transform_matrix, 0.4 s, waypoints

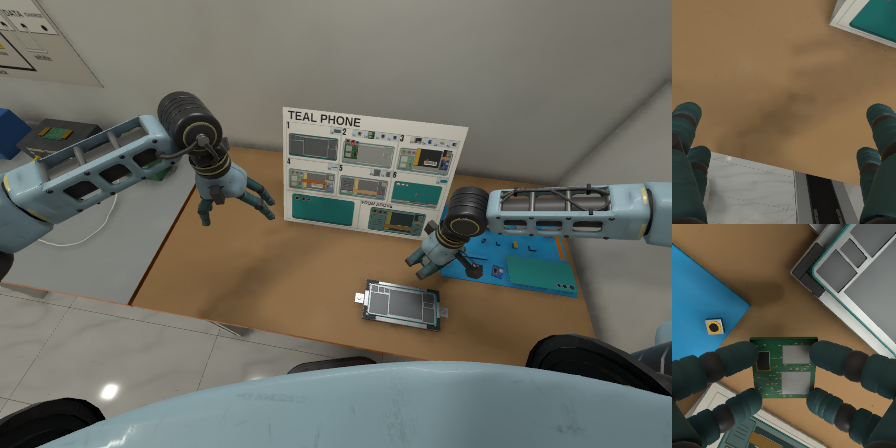R 348 -263 53, -2 1 -100, -42 91 2, 29, tips 19 -23 109, 19 23 109, -19 23 109, -19 -23 109. L 461 160 189, 0 0 -100, 0 -100 0, 112, tips 19 66 131, 19 -66 131, -19 -66 131, -19 66 131. Base. Camera 121 -8 666, 51 -6 -86, -11 -99 0
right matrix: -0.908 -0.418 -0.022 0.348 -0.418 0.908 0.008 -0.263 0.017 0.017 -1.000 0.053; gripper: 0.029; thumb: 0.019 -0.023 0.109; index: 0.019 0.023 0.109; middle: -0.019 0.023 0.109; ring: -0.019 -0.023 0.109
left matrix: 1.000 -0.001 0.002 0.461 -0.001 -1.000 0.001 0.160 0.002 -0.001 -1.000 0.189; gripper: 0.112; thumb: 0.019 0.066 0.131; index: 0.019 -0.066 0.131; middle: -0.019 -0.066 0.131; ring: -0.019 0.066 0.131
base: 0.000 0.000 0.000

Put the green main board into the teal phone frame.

right matrix: -0.983 0.181 -0.027 0.281 0.180 0.982 0.053 -0.143 0.036 0.047 -0.998 0.053; gripper: 0.014; thumb: 0.019 -0.018 0.107; index: 0.019 0.015 0.105; middle: -0.019 0.016 0.105; ring: -0.019 -0.015 0.105
left matrix: 1.000 -0.001 0.003 0.461 -0.001 -1.000 0.001 0.160 0.003 -0.001 -1.000 0.189
